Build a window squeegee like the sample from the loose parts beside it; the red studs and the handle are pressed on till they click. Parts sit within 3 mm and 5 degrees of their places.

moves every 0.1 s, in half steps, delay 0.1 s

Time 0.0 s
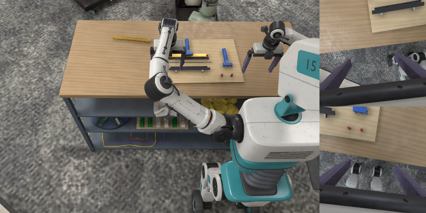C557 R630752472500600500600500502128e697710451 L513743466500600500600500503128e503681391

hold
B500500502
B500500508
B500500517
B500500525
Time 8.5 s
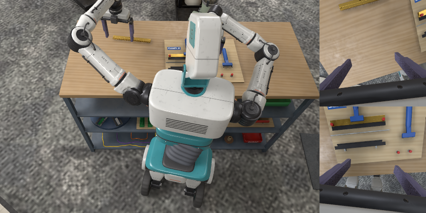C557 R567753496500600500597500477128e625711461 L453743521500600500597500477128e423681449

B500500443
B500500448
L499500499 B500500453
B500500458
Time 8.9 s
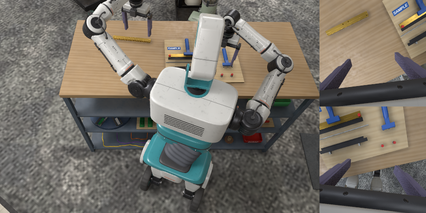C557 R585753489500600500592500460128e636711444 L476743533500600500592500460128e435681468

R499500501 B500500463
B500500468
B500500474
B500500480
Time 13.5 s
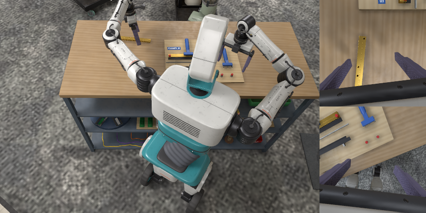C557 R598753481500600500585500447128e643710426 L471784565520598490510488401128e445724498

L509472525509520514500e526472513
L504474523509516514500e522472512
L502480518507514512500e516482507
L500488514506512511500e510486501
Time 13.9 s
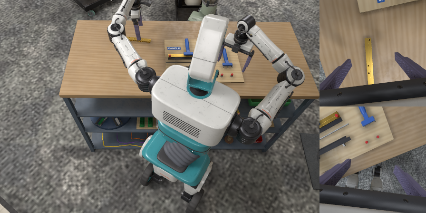C557 R598753481500600500585500447128e643710426 L473778571508600496495496400128e451718501

L500492511506508508500e507486504
L502496507504506507500e504488501
L502498504
L500498503501502501500
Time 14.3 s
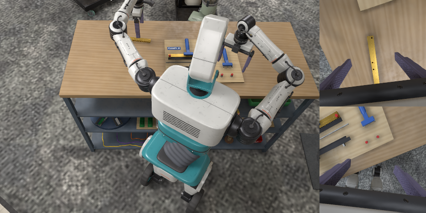C557 R598753481500600500585500447128e643710426 L473776573501600500488500401128e453715501

hold
hold
R486506506499506504460e496492502 L500504500500500500460
R471514514495514509460e486486509 L500508500500500500460
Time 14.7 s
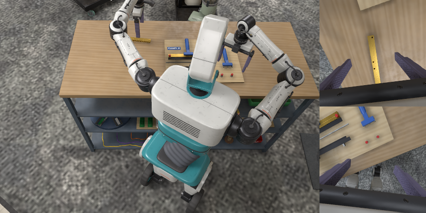C557 R598753481500600500585500447128e643710426 L474775574500600500487500401128e453715501

R458522521492522512460e478484515 L500510500499500501460
R447528527491526516500e472494521 L500512500
R442530530492530517460 L500514500500500500460
R439530530491530519469 L500514500500500500464
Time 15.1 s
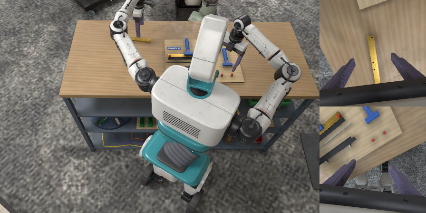C557 R589757485491599495576504435089e639708430 L474777574500600500487500401096e453715502

R437530532491530519500 L500516500
R439530533491530519500 L500518500
R439530533491530519500 L500518500
R437528532492530517500 L500518500
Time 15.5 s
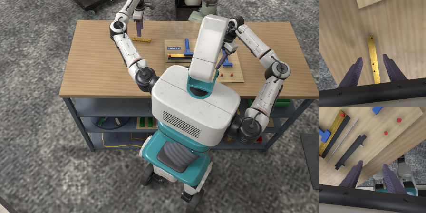C557 R575764492475596491558507419058e631714436 L474781574499600500487500401060e453717502

R437528532492530517500 L500518500
R439528533491530519500 L500518500
R440528535491532519500 L500518500
R440528535491532519500 L500518500
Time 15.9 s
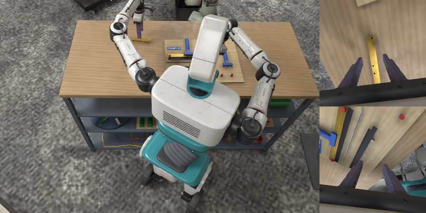C557 R562770499460591491536507407058e624720441 L474785574500600500487500401060e453718502

R440530535492530517500 L500516500
R442532533492528517500 L500512500
R450538530492526514500 L500510500
R461544524495520511500 L500510500
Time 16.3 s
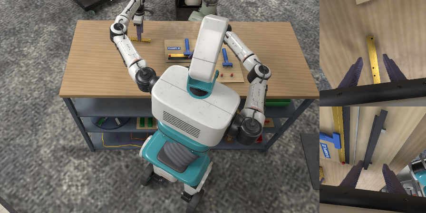C557 R548777507447585495513502401058e618727443 L474788574500600500487500401060e453719502

R478546512499512507500 L500508500
R494542503500504503500 L500506500500498500500
R501524501
hold
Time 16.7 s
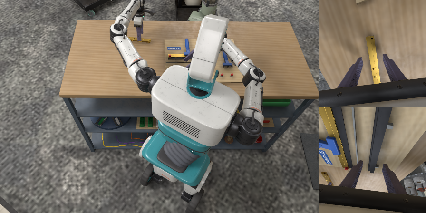C557 R543787510442581498503500400058e615734444 L474790574500600500488500401060e453720502

R500500500 L500500500
hold
R500502500 L500502500
R500512500 L501512499
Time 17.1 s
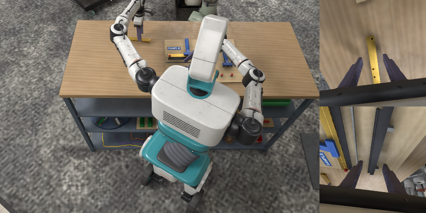C557 R543788510442581498503500400058e615735444 L474790574500600500488500401060e453720502

R501522499 L501522499501502499500
R501526499 L501524499
R500522500 L499520499
R500512500 L500512500
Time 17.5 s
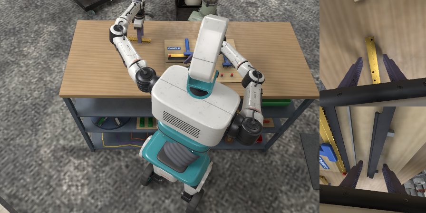C557 R543792510442581498503500400058e615737443 L474795573500600500487500401060e452721501

L500504500
L500500500
R500500500500502500460 L499500501500500500460
R500500500500502500460 L500500500500500500460
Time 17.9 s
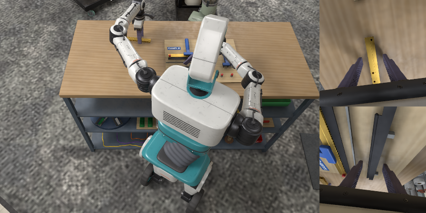C557 R543793510442581498503500400058e615738443 L474796573500600500487500401060e452722501

R500502500500500500460 L500500500500500500460
hold
R500500500500500500461 L500500500500500500460
L501500499500500500466
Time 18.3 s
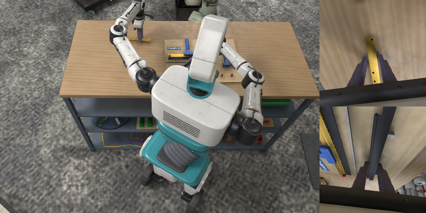C557 R543793510442581499503500400026e615738443 L474796573500600500487500401025e452722501

L500500500
hold
hold
hold
R500478500 L500480500
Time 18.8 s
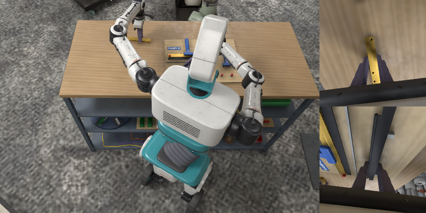C557 R543793510442581499503500400025e615738443 L474796573500600500487500401024e452722501

R506454500 L503458497
R529446489 L519446482
R556452478 L538448465499498501500
R581470472 L558464447499496501500e478484485
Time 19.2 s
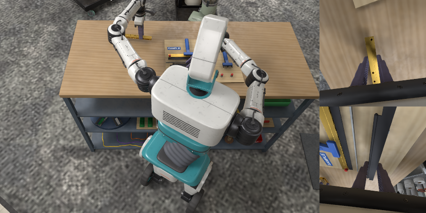C557 R547784509442582499502501400025e618734443 L476787571500600501487501401024e450720500

R597488467 L567484434e475488482
R599496467500498500500 L573494428499496499500
R601498465 L574496430499496499500
R601498465 L574494430497496500500
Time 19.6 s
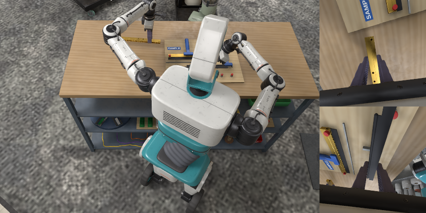C557 R569781502442581500503501400025e635733434 L492783556500600501491501400024e445718497

R601498465 L573494428497496500500
R601498465 L574496430
R601498465 L574496430499498499500e516488509
R599498464500500500500 L574496430499496499500
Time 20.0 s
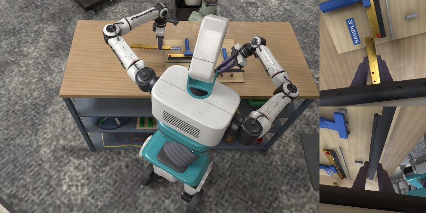C557 R591781494442581499503501400025e648734423 L508782541500600501493501400024e446718497

R595496466 L573494428499496501500
R570498469 L573496428499496501500
R537498475e519492474 L573496431499496499500
R499500483 L573494431499496499500
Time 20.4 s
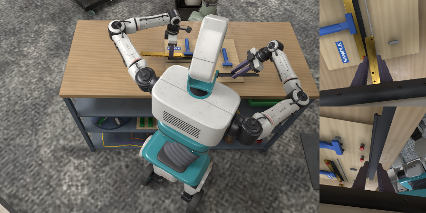C557 R609780486442581500502502400025e656734413 L524781525499600501497501400024e452715501

R473498494 L573494431e552478521
R476500499 L573496431500498500500
L573494431499496499500
L574494430497496500500
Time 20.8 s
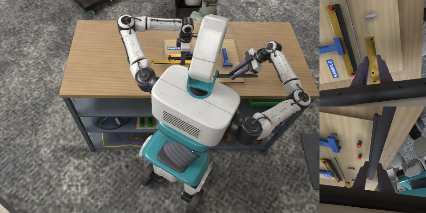C557 R605780485442582499503501400025e657733412 L540780509500600501499501400024e463711505

L573494431499496501500
L568496433e578482510
L563494438499498499500e572484505
L549494453e557488501
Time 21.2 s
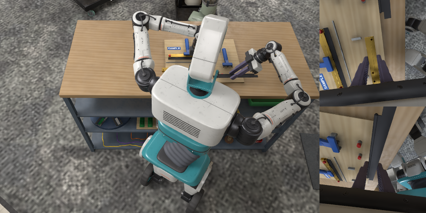C557 R606780485442581499503501400025e657733412 L556779494499600500502500400024e481708509

L533498468499498499500
L515500484
L504498496500500500500
hold
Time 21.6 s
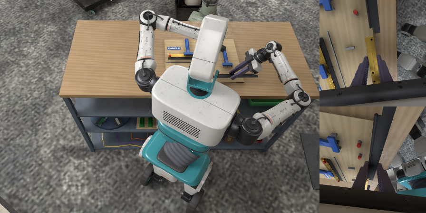C557 R605780485442581499503501400025e657733412 L562779488500600499503499400024e490706509

hold
R492502500501500501500 L500500500
R483502501503498500500
R480502501
R480500501
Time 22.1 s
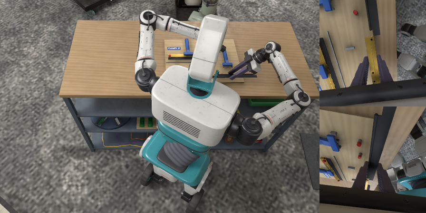C557 R604780485442581500503502400025e657733412 L562779488500600499503499400024e490706509

R482500499
R486500498
R490500499
R490500499
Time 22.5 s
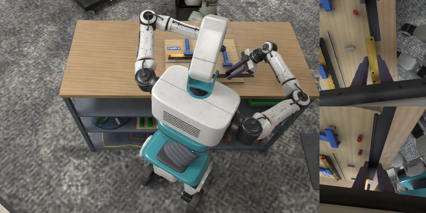C557 R600780485442582500503503400025e656734412 L562779488500600499503499400024e490706509

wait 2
R500500500
hold
R497500500501500501500
R489500500506500500500
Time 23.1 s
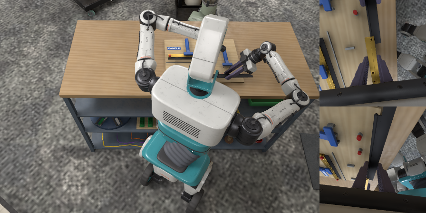C557 R599780485442581500503502400025e656734413 L562779488500600499503499400024e490706509

R480500501510500501500
R473500499513500501500
R469500498513500501500
R460500499508500500500
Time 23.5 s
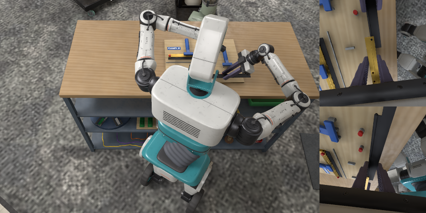C557 R595781485442581505504509400025e657735411 L562779488500600499503499400024e490706509

R453500497
R458500499
R469500498500500500522
R483500501
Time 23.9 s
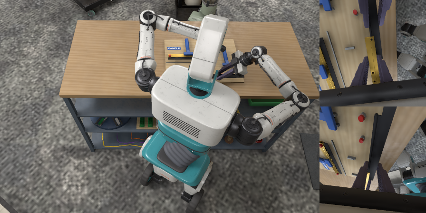C557 R585781485442581509503513401025e657736412 L562779488500600499503499400024e490706509

R494500500
hold
R501496499
R513482498
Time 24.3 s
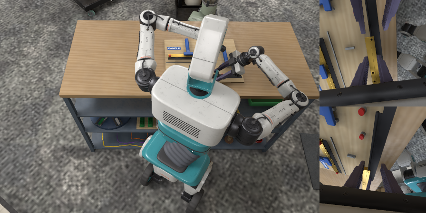C557 R583781485442581509503513401047e656736413 L562779488500600500503500400024e490706509

R528466499500500500460
R558472499497500500460
R586486498492500500460
R602496499490500499461
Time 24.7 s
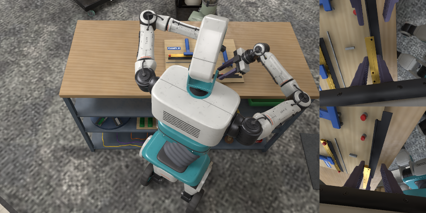C557 R590776485442581508503512401039e658733411 L562779488500600500503500400024e490706509

R603500498490500499500
R605502496490500499500
R603504498490498499500
R592512498491498497500
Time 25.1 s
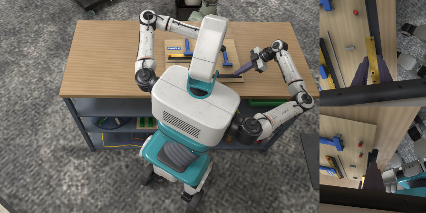C557 R613775484442581502503504400000e659732409 L562779488500600500503500400024e490706509

R573522498493500499500
R535534497
R497540500e500508500
R472526501500500497500
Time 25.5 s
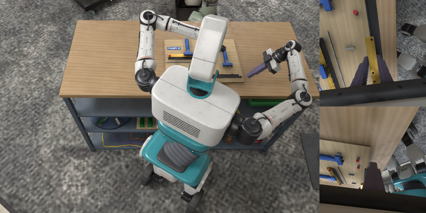C557 R628780483441581497504500400000e657732411 L562779488500600500503500400024e490706509

R460508499
R449502496
R439500498
R432500499
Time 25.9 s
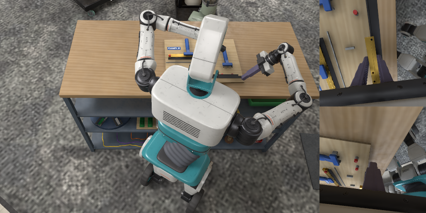C557 R620783483442582497504499400000e658733410 L562779488500600499503499400024e490706509

R426500497
R425500495
R426500497
R426500497
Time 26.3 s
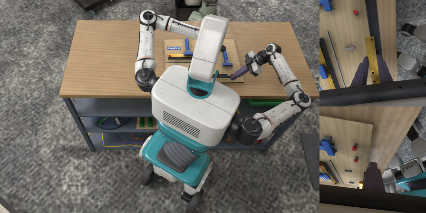C557 R604783483443582497504499400000e657734411 L562779488500600500503500400024e490706509

R426500497
R432500499
R441500499
R456500497
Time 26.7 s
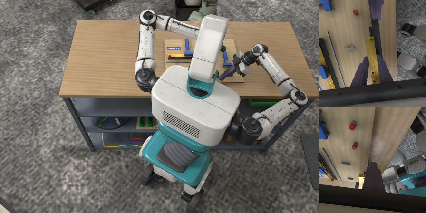C557 R588783482443582497504499400000e655735415 L562779488500600500503500400024e490706509

R472500498
R486500498
hold
hold
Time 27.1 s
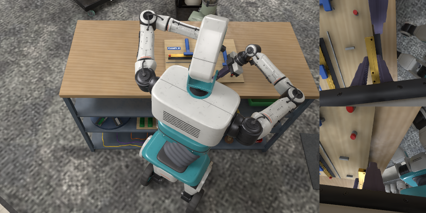C557 R581783482442582497504499400000e653736417 L562779488500600500503500400024e490706509

hold
hold
R499500501
R496500502
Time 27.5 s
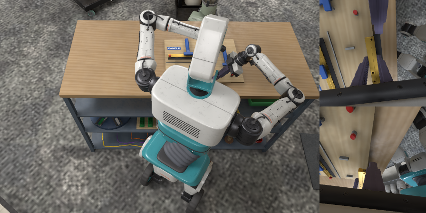C557 R581783482442582497504499400000e653736417 L562779488500600500503500400024e490706509

hold
R503498500 L500502500
R518488501 L500520500501500501500
R534480502500498500534 L497542500
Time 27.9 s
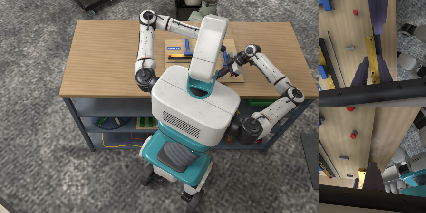C557 R581783482442582497504499400000e653736417 L562779488500600500503500400024e490706509

R533484503503488497500 L497554500501500501500
R521490506507476493500 L497556500
R513496509510470490500 L499542499
R510500510512468490500 L499524499
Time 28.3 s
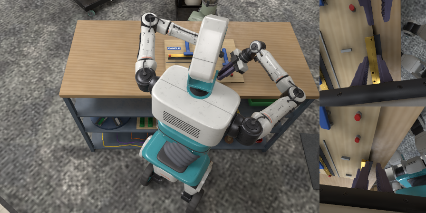C557 R587780483445583494513502401030e653733418 L562790488499600501503501400024e491712510

R507504507512468490500 L500510500
R507504510511468488500 L500504500500500500521
R507502510510466490500
R507502510510466490500
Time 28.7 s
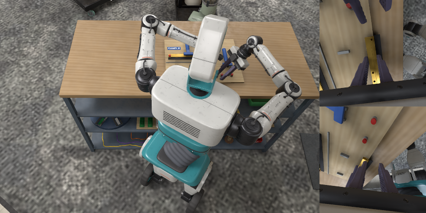C557 R589780485454588489537508408034e648731423 L562794488500600501503501400024e491714510

R509502511512468490500
R509502511512468490500 L499498501
R509502511511468488500 L500480500e500482497
R507502512511468488500 L500460500
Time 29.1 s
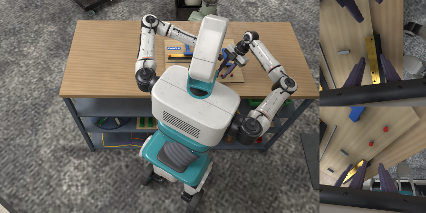C557 R591781487464592486561512421034e644728428 L561794488500600501503501400045e491713510

R507502512511468491500 L492444500
R507502512511466491500 L477436504
R507502512511466488500 L451446509
R507502512511468488500 L424466514
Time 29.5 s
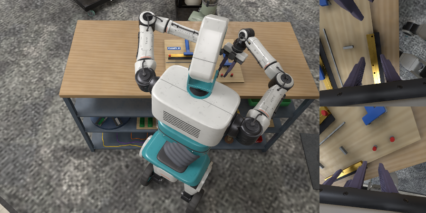C557 R593781490474596486579512441034e640726431 L559782489500600501503501400045e487708509

R507500512512468490500 L410482517
R507500512512468490500 L407490517e400506478
R509502514512468490500 L406492516e401512471
R507502512511468491500 L406492516499500501500e403518464
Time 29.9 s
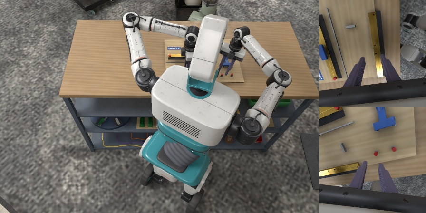C557 R595781493486598490593509464034e638724433 L541777492500600501503501400045e467708506

R506500514510466490500 L406494516e402522455
R508500515511468488500 L407494517
R507502512511470491500 L411492516
R507508510508474494500 L420492515
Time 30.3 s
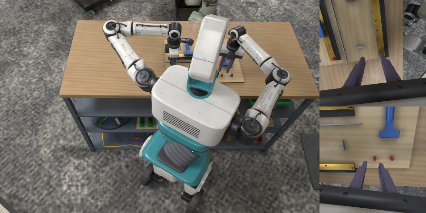C557 R596782496496600496599504489034e636722434 L520775496501600500503500400045e444713496

R504520507505484494500 L438496513499500501500
R502528504503492497500 L458498510
R500520503 L479498505
hold
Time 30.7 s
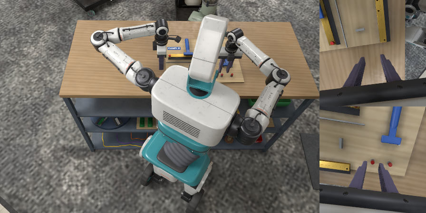C557 R597785497500600500600500503034e636723434 L506774498501600499503499400045e432719486

hold
hold
R499512499
R499524499
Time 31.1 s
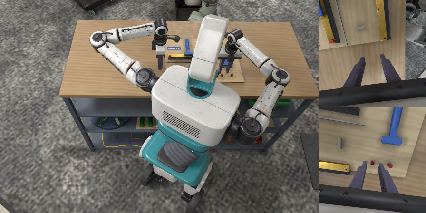C557 R597786498500600500600500503034e636723434 L505774499500600500503500400045e432719486

R499528499
R500524500
R500514500
hold
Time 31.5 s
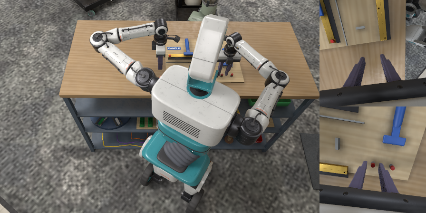C557 R597792497500600500600500503034e637726434 L505774499500600500503500400045e432719486

hold
R500500500501500499466
hold
hold
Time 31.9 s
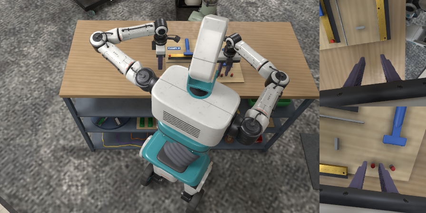C557 R597792497500600500600500503034e637726434 L505774499500600500503500400045e432719486

hold
hold
hold
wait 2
R500480500
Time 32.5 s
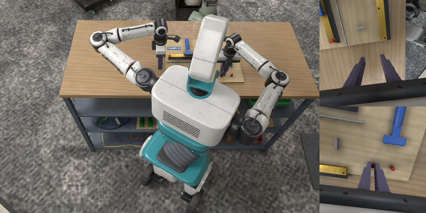C557 R597792497500600500600500503010e637726433 L505774499500600500503500400045e432719486

R500462500
R500458500
R500466500
R500480500
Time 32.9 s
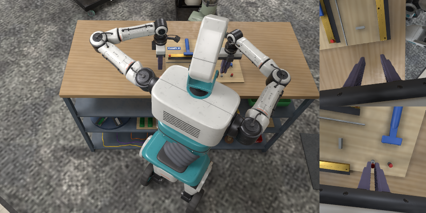C557 R597785497500600501600500503010e637723433 L505774499500600500503500400045e432719486

hold
hold
hold
B500500504
B500500515
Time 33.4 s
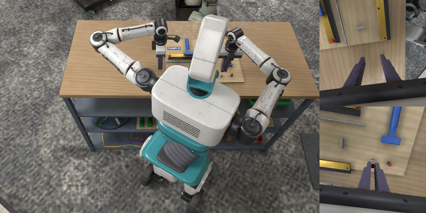C557 R597783497500600500600500503010e636722434 L505774499500600500503500400045e432719486

B501500531
R497498500 L497500500 B502500546
R496500502 B502500558
L497500500 B502500565
